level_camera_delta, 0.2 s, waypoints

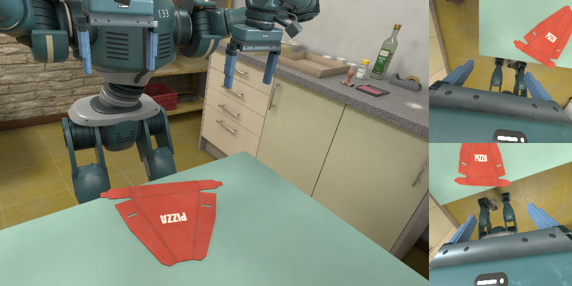R -159 173 563, 0 100 0, -83 0 -55, 110. L 108 206 677, 0 100 0, -83 0 -55, 110. Base. Camera 466, 6 49 87, 99 -13 0

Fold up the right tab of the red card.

R498500500500500500500 L498499500500500500500 B511510498
